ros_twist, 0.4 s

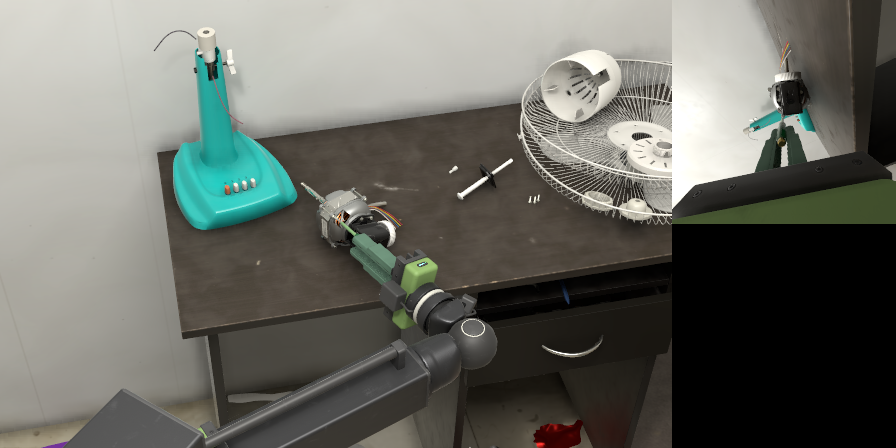R -41 -804 78, 94 -33 -1, 6 22 -97, 11. Camera -718 263 1314, 41 -60 -68, -83 -55 -1

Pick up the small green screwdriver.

twist: {linear: {x: 0.000, y: 0.001, z: -0.009}, angular: {x: -0.82, y: 0.32, z: 0.02}}
gripper: {position: 0.000}
